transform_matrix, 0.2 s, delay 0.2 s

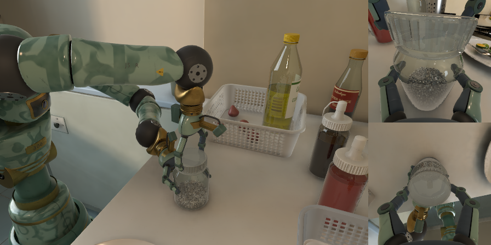R 509 17 105, 0 -1 -100, -22 -97 1, 54, tips 0 -33 96, 0 32 96. L 509 14 47, 84 -51 -17, -52 -85 0, 63, tips 0 35 96, 0 -39 97. Camera 657 -338 392, -36 80 -48, 91 40 -2
right matrix: 0.974 -0.224 -0.002 0.509 -0.224 -0.974 -0.006 0.017 0.000 0.006 -1.000 0.105; gripper: 0.054; thumb: 0.000 -0.033 0.096; index: 0.000 0.032 0.096
left matrix: 0.145 -0.519 0.843 0.509 -0.092 -0.855 -0.510 0.014 0.985 -0.004 -0.172 0.047; gripper: 0.063; thumb: 0.000 0.035 0.096; index: 0.000 -0.039 0.097

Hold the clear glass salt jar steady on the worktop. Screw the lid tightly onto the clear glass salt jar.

right matrix: 0.970 -0.245 -0.002 0.509 -0.245 -0.970 -0.005 0.016 -0.001 0.005 -1.000 0.118; gripper: 0.074; thumb: 0.000 -0.045 0.096; index: 0.000 0.045 0.096
left matrix: 0.147 -0.502 0.852 0.509 -0.090 -0.865 -0.494 0.014 0.985 -0.004 -0.173 0.048; gripper: 0.082; thumb: 0.000 0.047 0.096; index: 0.000 -0.049 0.097
